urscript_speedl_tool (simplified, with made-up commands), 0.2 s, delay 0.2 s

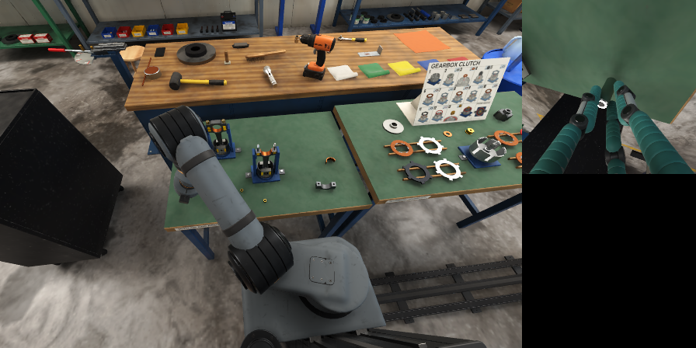R -315 797 430, -36 90 25, 74 44 -52, 24. Camera 857, 0 84 55, 100 0 0

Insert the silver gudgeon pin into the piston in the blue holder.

speedl(in_tool([0.169, 0.076, -0.109, 0.14, 0.34, 1.09]), a=5)
rq_move(229)
